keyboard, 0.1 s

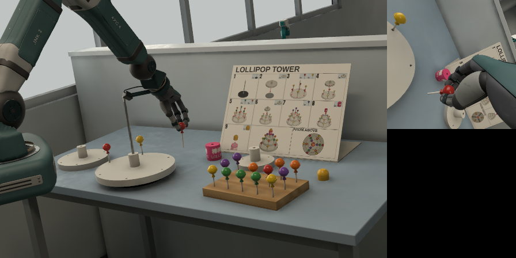R -99 442 1722, 24 97 -9, 34 0 94, 18, tips 15 30 124, 21 62 125, 4 64 125. Base. Camera 598, -3 26 97, 99 13 0

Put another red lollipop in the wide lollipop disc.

> a13 f4 w17 q2 x15
